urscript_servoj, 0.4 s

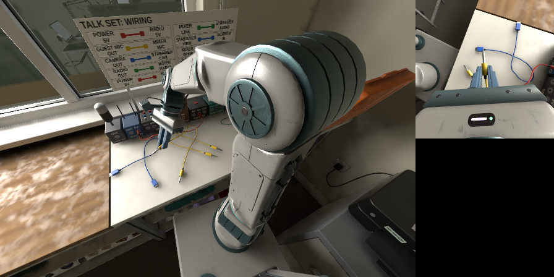R joints 58 -1 71 118 30 75 -119, 355 181 148, -27 42 -87, 85 52 -1, 12. Torso joints 319. Base. Camera -2 125 547, 62 -21 -75, -32 -95 0
servoj([1.0087, -0.0094, 1.2418, 2.0516, 0.5212, 1.3156, -2.0731])
rq_move(226)
set_torso([0.319])
set_base([0.000, 0.000, 0.0000])

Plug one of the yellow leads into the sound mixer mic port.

servoj([1.0365, -0.0584, 1.2224, 2.1265, 0.6698, 1.0497, -1.7467])
rq_move(255)
set_base([0.000, 0.000, -0.0003])
